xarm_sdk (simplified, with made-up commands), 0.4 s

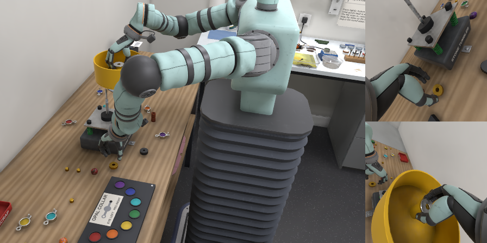R 469 28 279, -1 -1 -100, 85 52 -1, 23, tips 13 22 104, 20 57 105, 5 57 105. L 428 238 56, -11 4 -99, -93 35 12, 40, tips 12 -13 105, 20 -65 105, 6 -66 105. Base. Camera 99 1081 822, 10 -82 -57, -98 -17 7
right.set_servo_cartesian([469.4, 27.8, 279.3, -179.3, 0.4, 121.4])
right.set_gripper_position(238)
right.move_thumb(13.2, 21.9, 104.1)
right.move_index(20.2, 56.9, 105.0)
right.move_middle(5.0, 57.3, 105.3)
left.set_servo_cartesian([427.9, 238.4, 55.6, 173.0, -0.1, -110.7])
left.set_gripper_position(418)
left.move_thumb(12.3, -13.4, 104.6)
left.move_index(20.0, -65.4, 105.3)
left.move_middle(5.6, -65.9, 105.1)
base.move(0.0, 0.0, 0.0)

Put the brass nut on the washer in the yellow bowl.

right.set_servo_cartesian([496.4, 92.1, 279.1, -179.8, 0.0, 124.0])
right.set_gripper_position(85)
right.move_thumb(15.2, 47.2, 94.4)
right.move_index(18.3, 44.6, 101.1)
right.move_middle(4.6, 45.0, 100.2)
left.set_servo_cartesian([428.5, 238.3, 55.0, 173.0, 0.0, -110.7])
left.set_gripper_position(420)
left.move_thumb(12.4, -13.1, 104.6)
left.move_index(19.9, -65.5, 105.3)
left.move_middle(5.6, -66.0, 105.1)
base.move(0.2, 0.0, 0.0)
